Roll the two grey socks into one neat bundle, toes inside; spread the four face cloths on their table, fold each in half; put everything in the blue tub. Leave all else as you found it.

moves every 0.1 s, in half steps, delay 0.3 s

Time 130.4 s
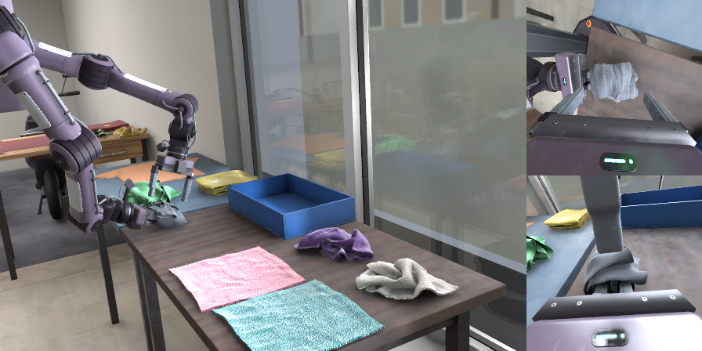C514 R414628643570537561564503423013e386552549 L417614644472593476570537561110e371513656

Le501502491
hold
hold
hold
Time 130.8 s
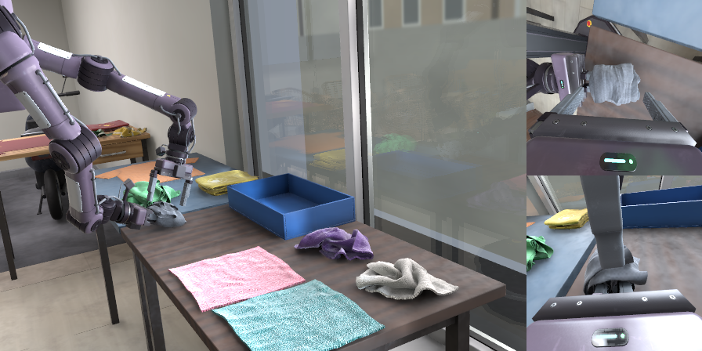C514 R414628643570537561564503424013e386552549 L415617643471593476570538561110e371514655

hold
hold
L491496499
hold
hold
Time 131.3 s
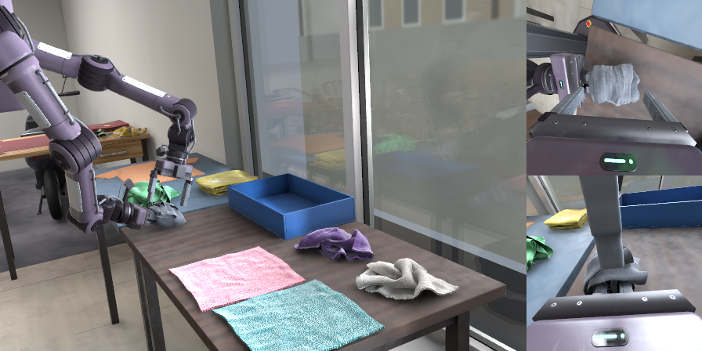C514 R414628643570537561564503424013e386552549 L415617644472593476570537561110e371514655

hold
L492504497
L491508496
L489510495e500504493
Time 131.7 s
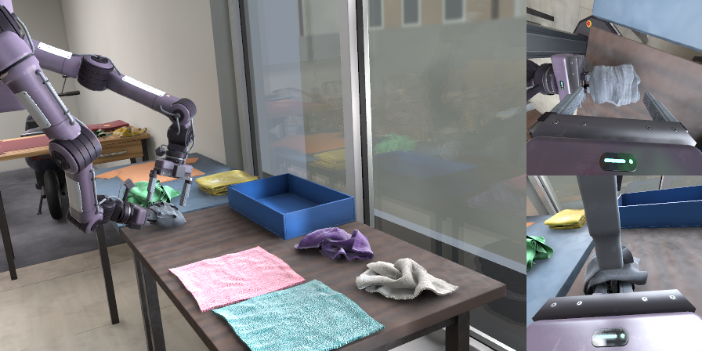C514 R414628643570537561564503424013e386552549 L415617644472593476570537561110e371514656

L489510495e501504496
L491510496e501506491
L491510496
L491510496
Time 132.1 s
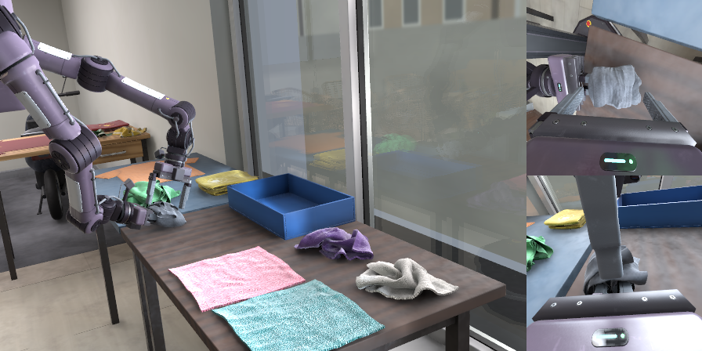C514 R414628643570537561564503424013e386552549 L414620643471593476570538560110e371514656

L491510496
L491508496
L491508496
L491504499
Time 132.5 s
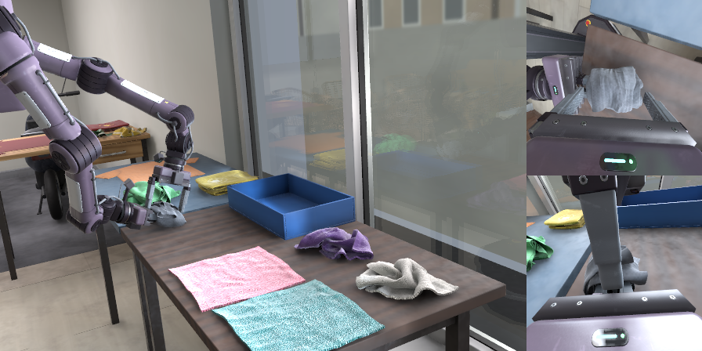C514 R414628643570537561564503424013e386552549 L413622643472593476570537561110e371516655

hold
hold
hold
R494496495
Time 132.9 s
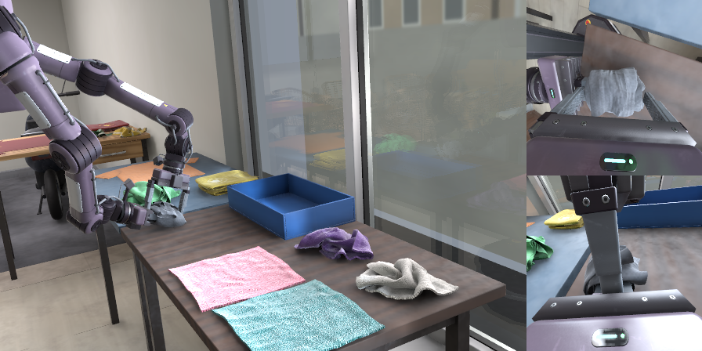C514 R414628643570537561564503424013e386552549 L412624642471593476570538561110e370517654

R490494493
R489494492
R490494490
R488494489
R487494491
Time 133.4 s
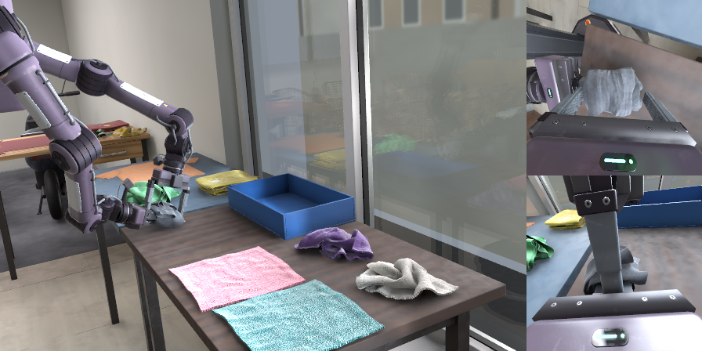C514 R413628643570537561564503423013e387552548 L412624642472593476570537561110e370517654

R489492492
R489492492
R490492490
R490494490
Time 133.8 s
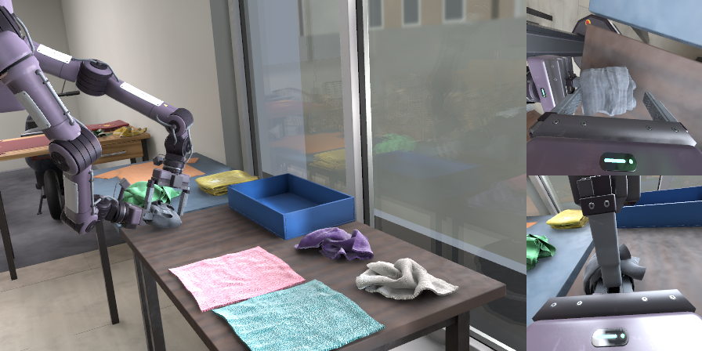C514 R411627641570537561564503424013e387552547 L412624642471593476570538561110e370517654

hold
hold
R496498499
hold
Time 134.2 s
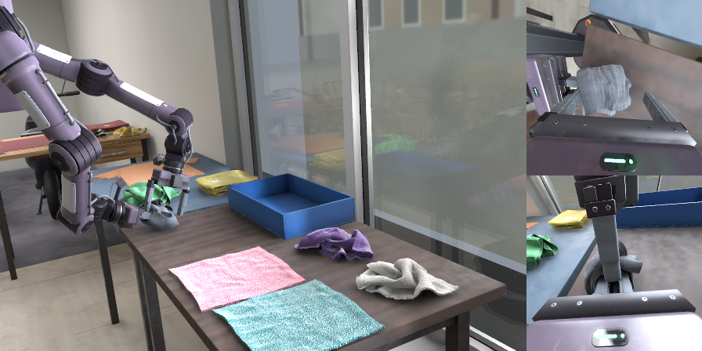C514 R409626639570537561564503424013e387552545 L412624642471593475570538560110e370517654

hold
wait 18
R494496495
R490494490
R488492489
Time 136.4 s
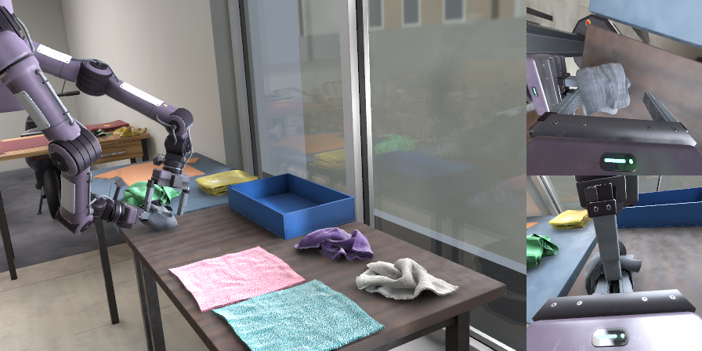C514 R409626639570537561564503424013e387553545 L412624642471593476570538560110e370517654

R489492492
R489494492
R487494491
R485492489
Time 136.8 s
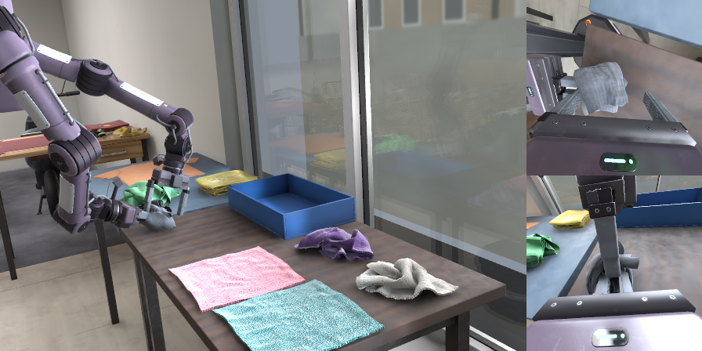C514 R407625638570538561564503423013e388553544 L412624642471593475570538560110e370517654

R485492489
R485494489
R485494489
hold
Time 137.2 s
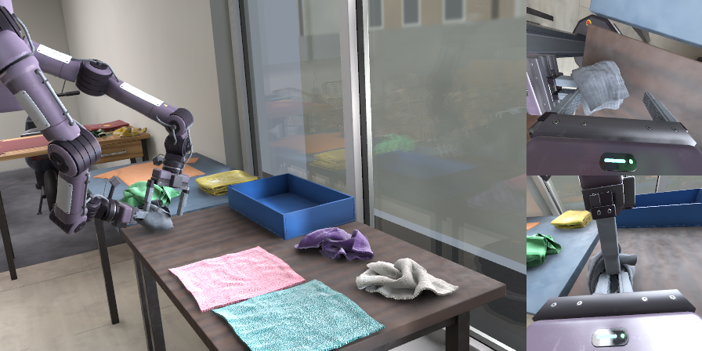C514 R406624636570538561564503423013e388553543 L412624642471592475570538560110e370517654

R494496495
hold
hold
hold
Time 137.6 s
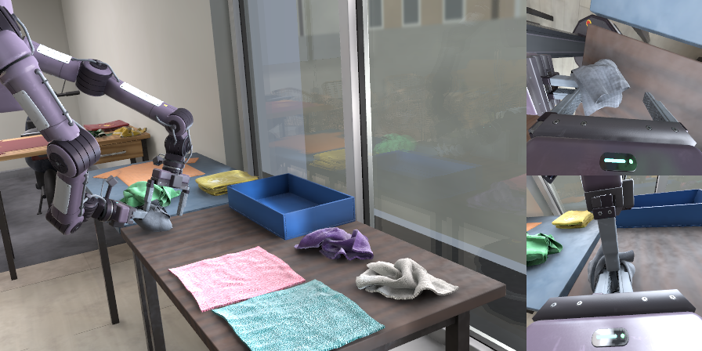C514 R404623635570538561564503423013e388553542 L412624642471592475570538560110e370517654

hold
hold
hold
hold
hold
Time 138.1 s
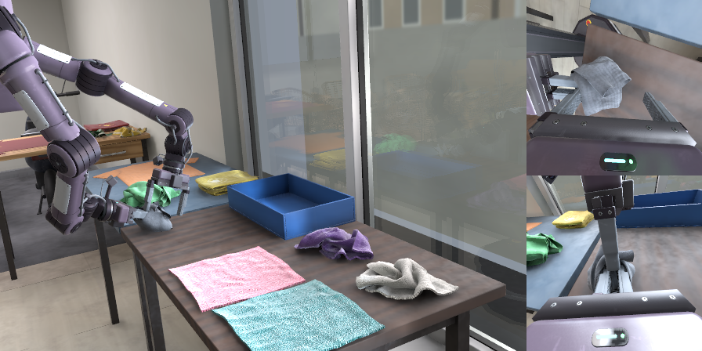C514 R404623635570537561564503423013e388553542 L412624642471593475570538560110e370517654

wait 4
R494504498501500498500 L491504499505500496500
R492510497502500497500 L490504497509500491500
R494512495 L491502496508500489500
R494512495502500497500 L494502495508500489500e481506536
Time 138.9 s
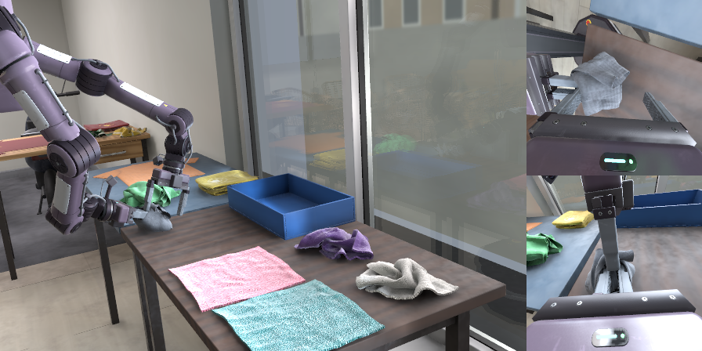C514 R404623635570537561564503423013e388553542 L412624642471593475570538560110e370517654

R494510495502500497500 L495502496508500489500
R495510494502500497500 L494502495507500490500
R493510493502500497500 L495500494507500490500
R493506493504500498500 L496500495509500491500
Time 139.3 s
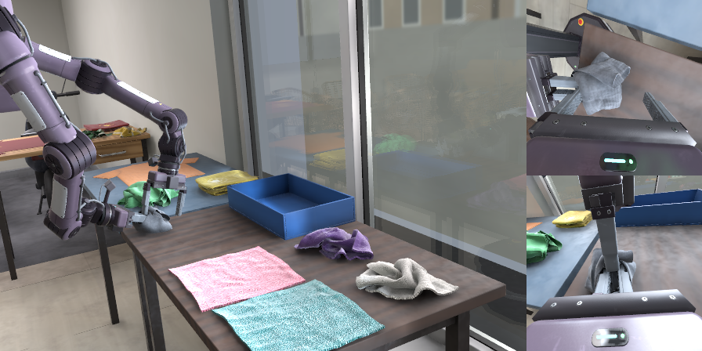C514 R403625634571536561564503424013e384554543 L411625641477595481572530562110e366517665

R492504494504500498500 L497500498509500491500
R490502493502500497500 L497500498507500490500
R490500493 L497500500505500494500
R490500493
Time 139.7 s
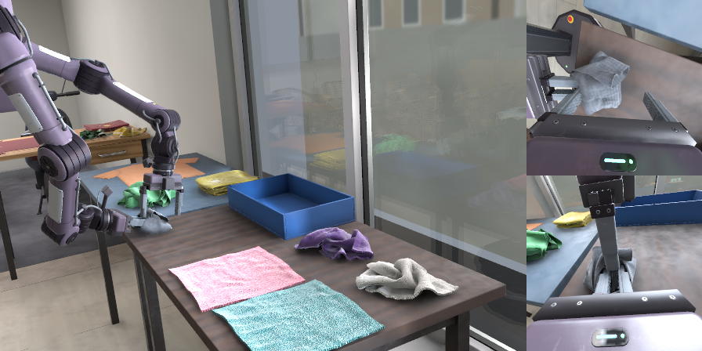C514 R402628633572532562564504424013e381555544 L410626640485598487574520564110e363517670

R489498492
R488498489
R487500488
R485498487 L498498499
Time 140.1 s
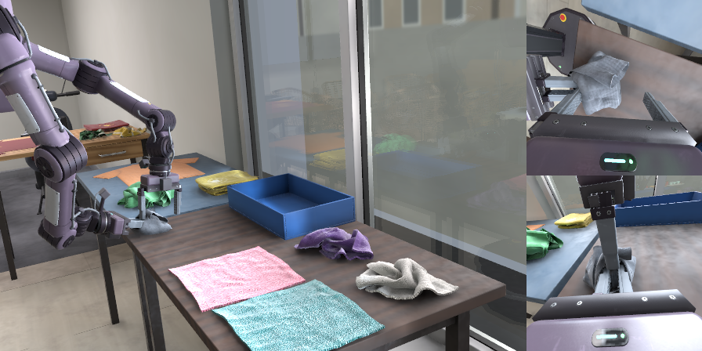C514 R401628632572531562564503424013e379556544 L410626640489599491575514565110e361517673

R485498487
R487498488e491504489
R487496488e489504485
R487496488e492504487
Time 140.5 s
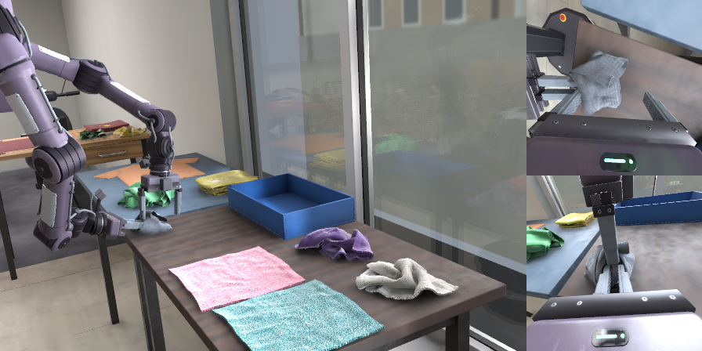C514 R398628630572531562564503424013e378556543 L410626640489599491575514565110e361517673

R490498493
hold
R498498499
hold
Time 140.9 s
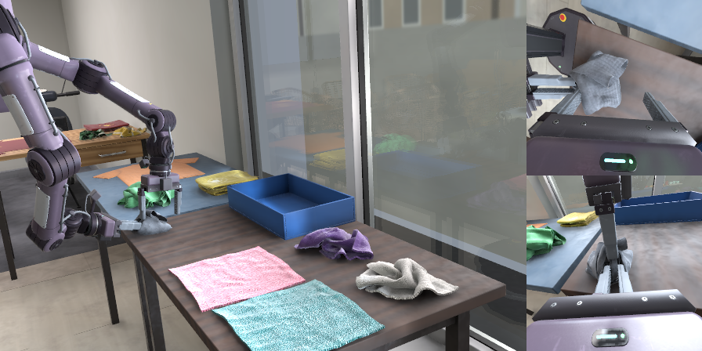C514 R395628628572531562565503424013e376557540 L410626640489599491575514565110e361517673

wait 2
L501498498
hold
L501500498
hold
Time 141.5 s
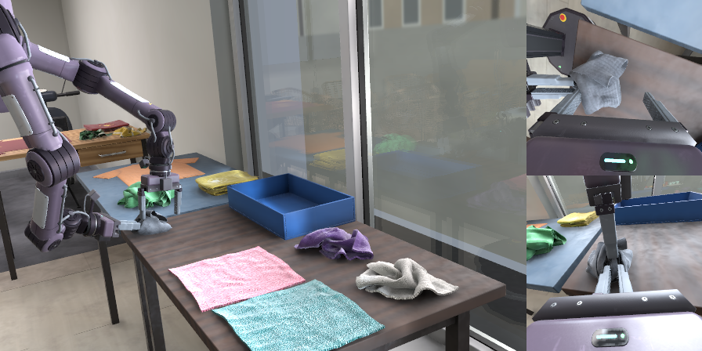C514 R395628627572531562564503424013e376557540 L410626640489599491575514565110e361517673

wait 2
R497500498500500500508
R494500495500500500518e493502493
R492498494
R493498493500500500519
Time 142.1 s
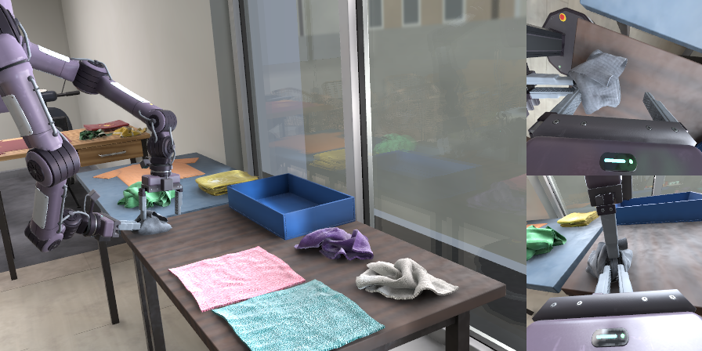C514 R395628627572531562564503424013e376557540 L411626640489599491575514565110e362517672

R493498493499500502500
R490498493498500503506e499500487
R489494492e497502483
R485490489499500502500e499502482
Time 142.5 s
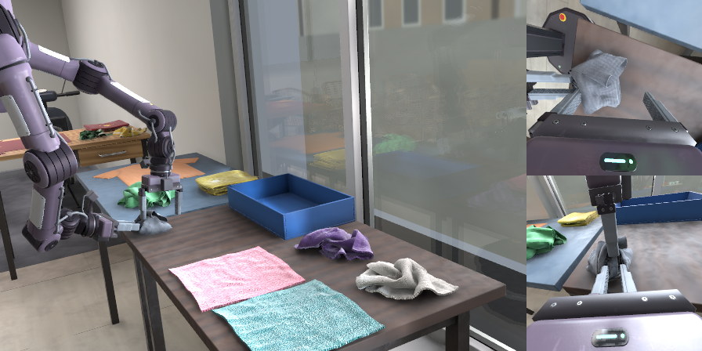C514 R394628626572531562564504424028e375557539 L411626640489599491575514565110e362517672

R487488488496500502500e500500480 L497494498
R487488488496500502504e500498480 L495490496
R485486487499500502500e500500480 L492488497
R483484485499500502500e499500477 L492486497
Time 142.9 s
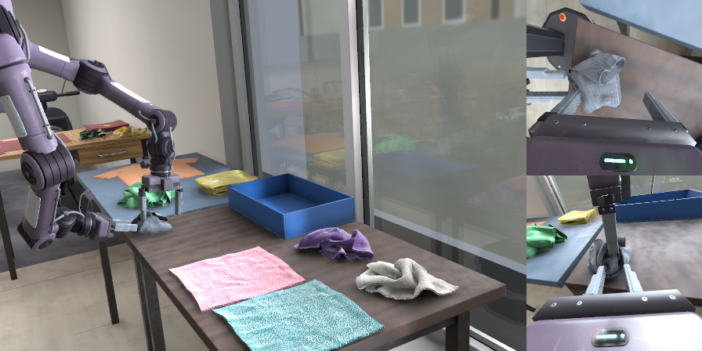C514 R392627625571533562564504423034e375558535 L411627640489599491575514565110e362517672

R483482485498500503500e494500474 L494482495501500498500
R483482485e490498473 L496480495502500497500
R487490491e492500484 L495478496502500497500
R495496496500500500503 L494474495502500497500
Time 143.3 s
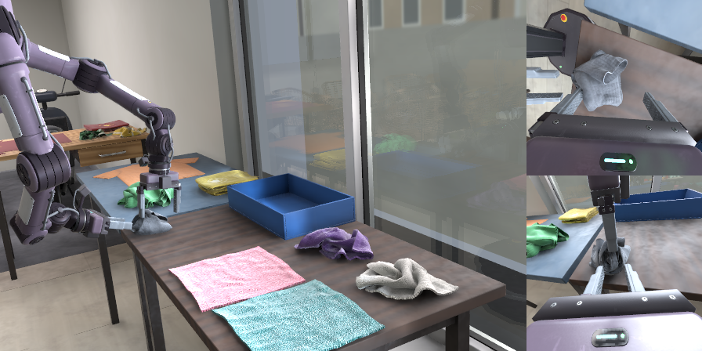C514 R389624622571536561564503423038e374558531 L410624640489599491575514565110e361516674

L494472495502500497500
L495470496502500497500
L497468498
L495466496501500498500
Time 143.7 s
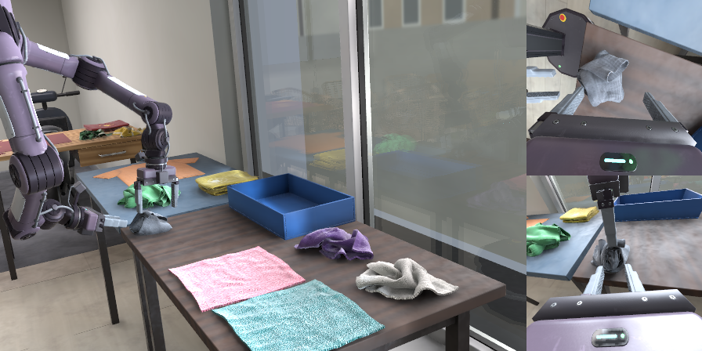C514 R386622620570537561564503423038e373558527 L409620639491599492575512565110e360514677

L494462495504500498500
L495462496
L497478498501500498500
L498494499
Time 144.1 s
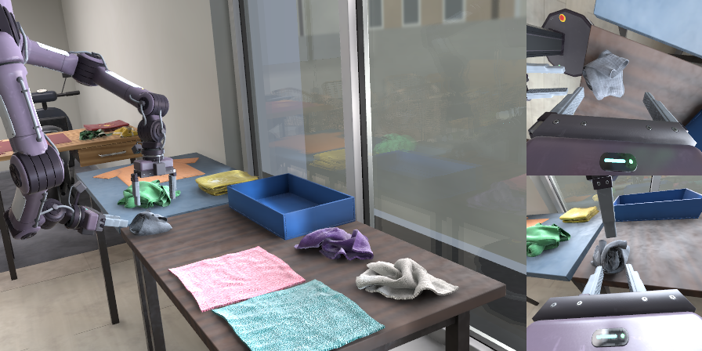C514 R387622620570537560564503423041e373558527 L408613638493600494575509565110e359511680

L498498499
hold
R498498499502500501503 L500498500
R498498499510506510500e491500491 L505496511
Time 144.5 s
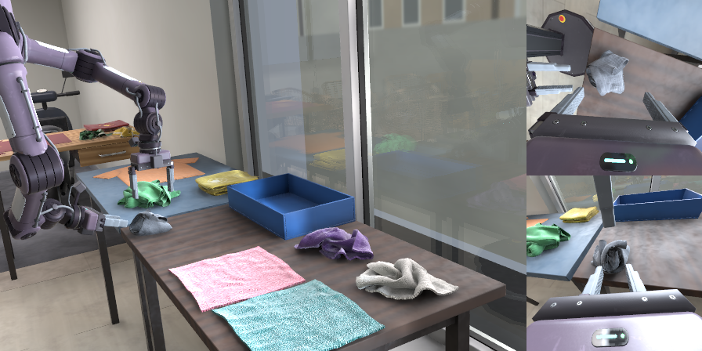C514 R387622620570537560564503423041e373558527 L408608638495600496575507565110e358509682

R498496499518510516506e480502483 L512494521501500498497
R497494498521512518500e474502481 L514492525
R498496499523514519504e476502482 L514492525502500497496
R498496499523514519500 L514494525
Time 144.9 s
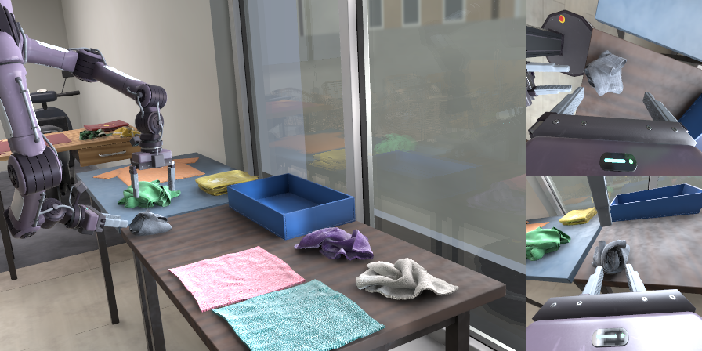C514 R387621620570538560561511422045e372558526 L409607640495600496575507565110e358508682

R498496499522512521504 L516494526
R498496499523512519500 L516492526501500498500
R500496497523512519504 L514492525
R498496499524512522500 L514494525504500498497
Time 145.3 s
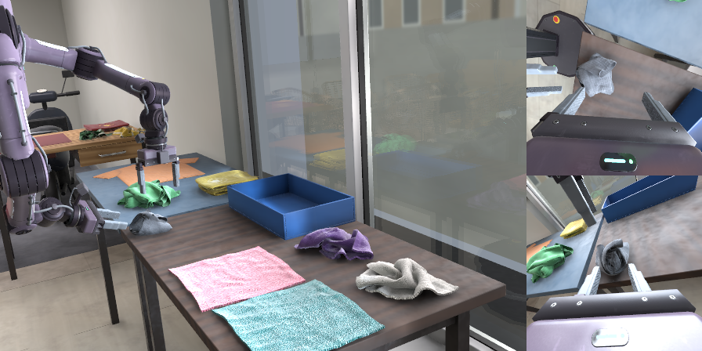C514 R386621620571538560552530420051e367558522 L412606645496600497576505565106e358507683

R500496500522512521504 L514494525
R500494500523514519500 L514494525501500498500
R497496500523514519503 L516492526501500498500
R497496500523512519500 L516492526502500497500
